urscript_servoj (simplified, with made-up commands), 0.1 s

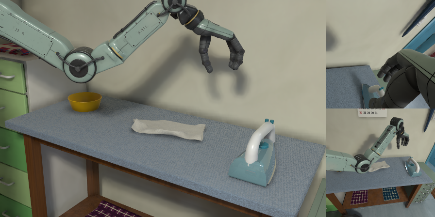R joints 60 51 81 7 -85 -7, 508 -650 303, 13 -14 -98, 63 -76 19, 55, tips 20 20 148, 27 93 150, 5 93 150, -16 94 146. Torso joints 570. Camera -582 -1088 560, 81 48 -33, 52 -85 2
servoj([1.0495, 0.8972, 1.4188, 0.1302, -1.4874, -0.1213])
rq_move(134)
set_thumb([0.020, 0.020, 0.148])
set_index([0.027, 0.093, 0.150])
set_middle([0.005, 0.093, 0.150])
set_ring([-0.016, 0.094, 0.146])
set_torso([0.570])

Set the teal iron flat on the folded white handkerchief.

servoj([1.0466, 0.9251, 1.3455, 0.0115, -1.3910, -0.0180])
set_thumb([0.020, 0.019, 0.148])
set_ring([-0.016, 0.093, 0.146])
